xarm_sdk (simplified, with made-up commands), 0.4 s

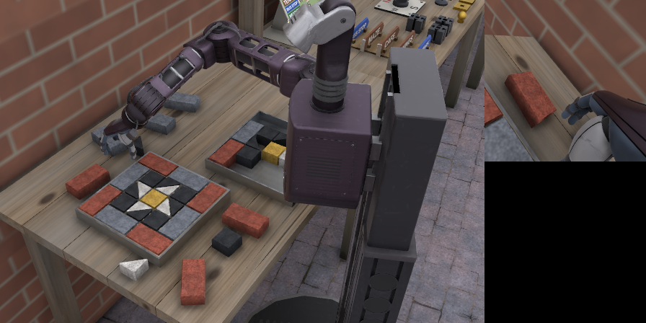R 559 -129 79, -1 1 -100, 98 -19 -1, 64, tips 13 1 105, 20 77 105, 5 77 105, -9 34 55, -18 33 50. Base. Camera 73 914 1002, 12 -75 -65, -99 -16 0
arm.set_servo_cartesian([558.9, -129.0, 78.8, -179.5, -0.2, 79.2])
arm.set_gripper_position(670)
arm.move_thumb(12.9, 1.2, 104.7)
arm.move_index(20.0, 77.3, 105.4)
arm.move_middle(5.4, 77.3, 105.4)
arm.move_ring(-8.6, 33.6, 55.3)
arm.move_little(-17.7, 33.3, 50.1)
base.move(0.0, 0.0, 0.0)

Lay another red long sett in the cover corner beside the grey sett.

arm.set_servo_cartesian([626.8, -83.5, 67.2, -180.2, 0.0, 64.0])
arm.set_gripper_position(672)
arm.move_thumb(12.8, 1.3, 104.7)
arm.move_index(20.0, 77.4, 105.3)
arm.move_middle(5.4, 77.4, 105.3)
arm.move_ring(-8.7, 33.6, 55.2)
arm.move_little(-17.3, 33.3, 50.3)
base.move(-0.1, 0.2, 0.0)
